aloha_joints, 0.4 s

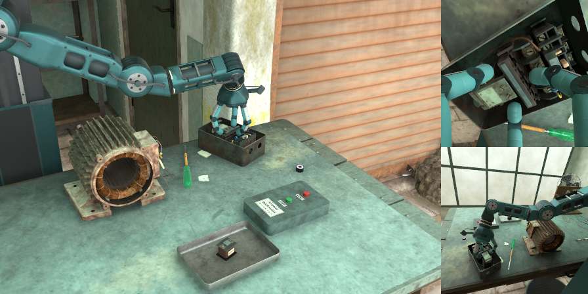R joints -80 56 41 37 -78 118, 117 605 928, -3 1 -100, 77 -63 -3, 50, tips 0 -36 152, 24 14 150, -31 18 153. Torso joints 682. Camera 1283 -88 1626, -76 43 -49, 48 88 2
[-1.393, 0.984, 0.718, 0.647, -1.354, 2.053, 0.34, 0.000, -0.036, 0.152, 0.024, 0.014, 0.150, -0.031, 0.018, 0.153, 0.682]

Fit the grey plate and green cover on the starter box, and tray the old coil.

[-1.390, 0.986, 0.730, 0.645, -1.367, 2.060, 0.42, 0.000, -0.034, 0.152, 0.042, 0.024, 0.154, -0.030, 0.018, 0.152, 0.681]
